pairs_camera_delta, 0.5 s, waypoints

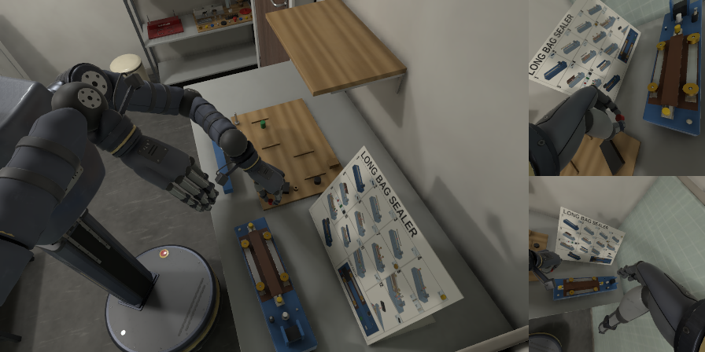R -152 22 614, 8 59 80, 95 20 -24, 96, tips 15 -12 123, 21 106 124, 4 106 125, -13 107 122, -28 104 102. L 17 73 959, 6 59 81, -89 -33 31, 3, tips 15 -35 124, 16 -61 125, 6 -45 63, -10 -42 56, -22 -42 51. Camera 931, -8 -59 -80

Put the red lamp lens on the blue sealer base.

R: position x=+0 y=+0 z=+0 | L: position x=-85 y=+58 z=-27 rotation rx=+0.1 ry=+7.8 rz=+8.8 grip=-3 thumb thumb_x=+1 thumb_y=-11 thumb_z=-3 index index_x=+2 index_y=+10 index_z=-4 middle middle_x=+0 middle_y=+0 middle_z=+0 ring ring_x=+0 ring_y=+0 ring_z=+0 little little_x=+0 little_y=+0 little_z=+0
